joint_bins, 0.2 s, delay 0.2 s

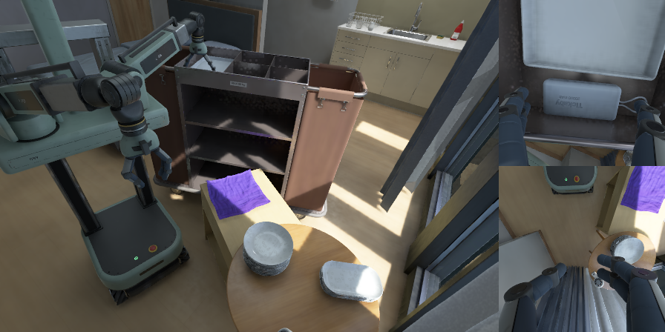R joints -21 107 159 0 -101 -69, 590 40 1113, 9 4 -99, 0 100 4, 45, tips 0 -32 145, 12 30 147, -12 30 147. L joints 106 109 51 -3 -106 113, -87 608 1099, -6 3 -100, 76 64 -2, 126, tips 0 84 140, 12 -83 142, -12 -83 142. Torso joints 680. Camera 1126 -104 1594, -56 52 -64, 65 76 6

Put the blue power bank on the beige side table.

128 128 128 128 128 128 90 128 128 128 128 128 128 128 128 128 128 128 128 128 128 128 255 128 128 128 128 128 128 128 128 128 128
